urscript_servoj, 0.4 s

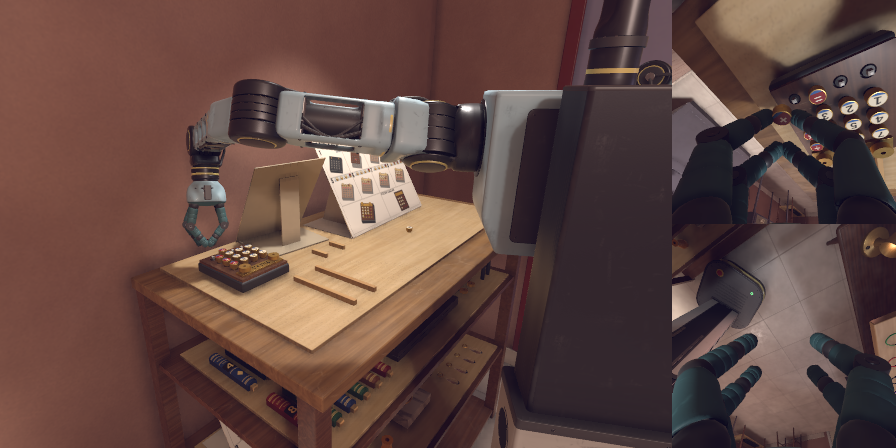R joints 122 59 -108 117 -69 99 -69, 381 -237 218, -12 -9 -99, 58 -81 0, 49, tips 19 -32 131, 19 32 131, -19 32 131, -19 -32 131. L joints 63 111 -84 70 -81 89 -96, 151 707 93, -26 -7 -96, 57 -82 -9, 13, tips 19 13 131, 19 -17 131, -19 -7 130, -19 4 130. Torso joints 744. Base. Camera -598 250 418, 92 20 -33, 21 -98 0
servoj([2.1259, 1.0253, -1.8869, 2.0486, -1.1966, 1.7321, -1.2032]) # right
rq_move(144) # right
set_thumb([0.019, -0.032, 0.131]) # right
set_index([0.019, 0.032, 0.131]) # right
set_middle([-0.019, 0.032, 0.131]) # right
set_ring([-0.019, -0.032, 0.131]) # right
servoj([1.1079, 1.9411, -1.4745, 1.2289, -1.4181, 1.5506, -1.6758]) # left
rq_move(225) # left
set_thumb([0.019, 0.013, 0.131]) # left
set_index([0.019, -0.017, 0.131]) # left
set_middle([-0.019, -0.007, 0.130]) # left
set_ring([-0.019, 0.004, 0.130]) # left
set_torso([0.744])
set_base([0.000, 0.000, 0.0000])

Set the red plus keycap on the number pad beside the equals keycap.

rq_move(145) # right
servoj([1.0937, 1.9136, -1.5001, 1.2128, -1.4020, 1.5541, -1.9705]) # left
rq_move(254) # left
set_thumb([0.019, 0.001, 0.126]) # left
set_index([0.019, 0.004, 0.122]) # left
set_middle([-0.019, 0.011, 0.121]) # left
set_ring([-0.019, -0.014, 0.120]) # left
set_base([0.000, 0.000, -0.0006])
